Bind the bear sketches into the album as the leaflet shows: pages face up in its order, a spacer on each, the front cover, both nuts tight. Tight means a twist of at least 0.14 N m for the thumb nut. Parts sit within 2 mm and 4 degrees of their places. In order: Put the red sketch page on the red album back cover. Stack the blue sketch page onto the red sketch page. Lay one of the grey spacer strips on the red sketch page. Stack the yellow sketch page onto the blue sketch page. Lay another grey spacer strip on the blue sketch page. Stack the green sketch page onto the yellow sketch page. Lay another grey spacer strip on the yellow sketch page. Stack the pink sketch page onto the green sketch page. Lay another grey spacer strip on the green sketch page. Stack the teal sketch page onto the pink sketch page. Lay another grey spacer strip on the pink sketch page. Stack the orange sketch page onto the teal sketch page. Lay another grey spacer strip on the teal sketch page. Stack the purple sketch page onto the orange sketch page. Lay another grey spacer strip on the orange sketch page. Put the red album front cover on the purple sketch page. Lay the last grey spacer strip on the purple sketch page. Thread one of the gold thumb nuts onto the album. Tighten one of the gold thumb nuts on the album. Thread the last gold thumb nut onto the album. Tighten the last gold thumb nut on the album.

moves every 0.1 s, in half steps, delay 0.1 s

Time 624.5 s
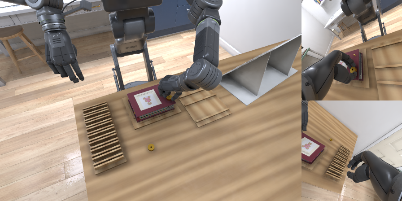C552 R435591350500600500532500405010t515534624i524559625m507559625r490540566l478539560e354540403 L515625356498600502575502434016t515469624i523439625m506437625r490457556l478458551e544563409

Lt499486496i499506498m500506498
L499496503500492500500t499494498i500503499m500503499
L499496503500458500500t500501500i500499500m500499500
L499498503498424501500e607522544
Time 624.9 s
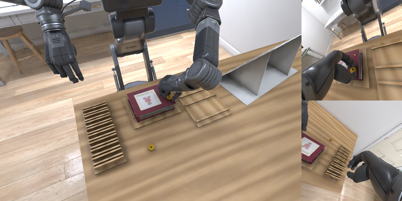C552 R435591350500600500532500405010t515534624i524559625m507559625r490540566l478539560e354540404 L515625356499600502578502438017t515470624i524439625m506437625r490457556l478458551e550564411

L502498503498404501500t500501500i500498500m500498500
L502498503500392500500t501501500i500498500m500498500
L499496503499392503500t501503500i500497500m500497500
L499496503499402503500i499498500m500498500e575498557
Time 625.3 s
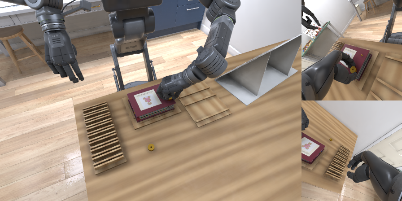C552 R435591350500600500532500405010t515534624i524559625m507559625r490540566l478539560e354540404 L515625356499600500600501504022t515472624i524436625m506434625r490457556l478458551e573569425

L499498503498412501500t500501500i500497500r500501502l500501501
L499498503498422501500t499501500r500503503l500500503
L499498503498424501500r500502506l500501504e525498525
L501498502500426500500m500499500r500501504l501503504
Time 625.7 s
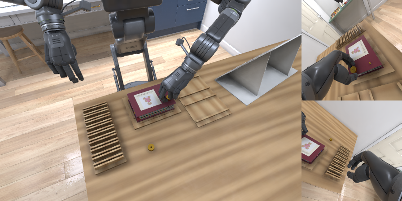C552 R435591350500600500532500405010t515534624i524559625m507559625r490540566l478539560e354540404 L514625356499600499578501562026t515474624i524432625m506433625r490459558l478459553e582566432

L501498502501424502500l501502504
L501498502498420501500r500500502l501501504
L500496500498416501500r500500502
L500498500500406500500r500500502
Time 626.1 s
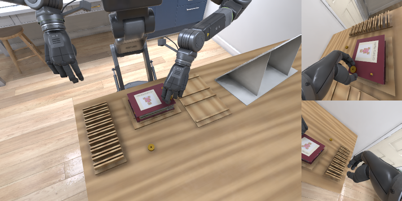C552 R435591350500600500532500405010t515534624i524559625m507559625r490540566l478539560e354540404 L514624356499600498532502595027t515474624i524432625m506432625r490460563l479461558e581571433

L502498499500392500500r500500502
L500498500499384498500r500500502e419538457
L501498502501382497500
L501498502501410497500
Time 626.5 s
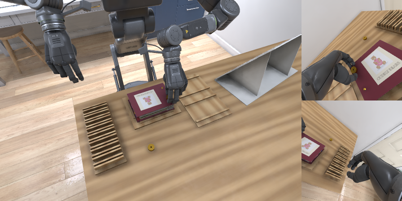C552 R435591350500600500532500405010t515534624i524559625m507559625r490540566l478539560e354539404 L514624356500600497457502590027t515474624i524432625m506432625r490460565l479461559e565579425

L500500504502456499500
hold
hold
hold
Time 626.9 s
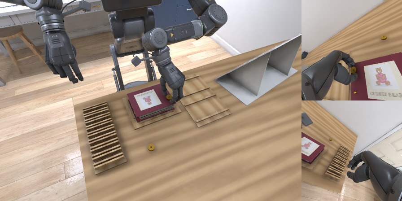C552 R435591350500600500532500405010t515534624i524559625m507559625r490540566l478539560e354539403 L514624356501600498432502573027t515474624i524432625m506432625r490460566l479461559e560581423

hold
L498498501502502499500t500497500i500503500m500503500
L501500502502504499500t500496500i500505500m500505500
L501500502500504500500t500496500i500505500
